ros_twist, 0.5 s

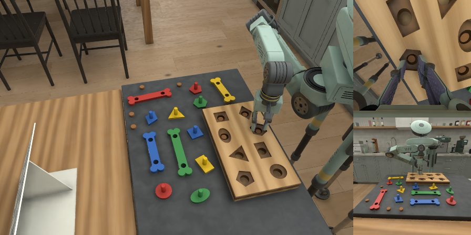R 403 106 57, 0 0 -100, 100 0 0, 28. Base. Camera 555 789 822, 15 -64 -75, -98 -22 -1

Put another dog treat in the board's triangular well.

twist: {linear: {x: 0.104, y: -0.065, z: 0.034}, angular: {x: 0.00, y: 0.00, z: -0.05}}
gripper: {position: 0.032}
cmd_vel: {linear: {x: 0.000, y: 0.000}, angular: {z: 0.000}}
